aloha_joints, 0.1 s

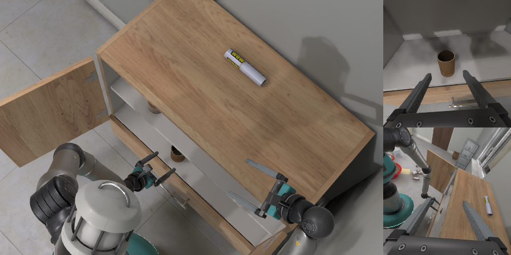R joints 74 25 -23 80 -71 108 -57, 418 -44 989, -18 82 -54, 90 36 26, 80. L joints 20 39 -88 73 -46 -53 -49, 387 241 389, 83 13 -54, 16 -99 1, 80. Torso joints 19. Camera 86 -171 2166, 25 25 -94, 80 -59 6
[0.356, 0.678, -1.531, 1.279, -0.803, -0.918, -0.863, 1.00, 1.292, 0.428, -0.393, 1.393, -1.239, 1.878, -0.992, 1.00, 0.019]

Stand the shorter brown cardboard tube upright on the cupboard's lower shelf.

[0.301, 0.740, -1.535, 1.428, -0.816, -1.011, -0.897, 1.00, 1.292, 0.429, -0.394, 1.394, -1.240, 1.878, -0.991, 1.00, 0.019]
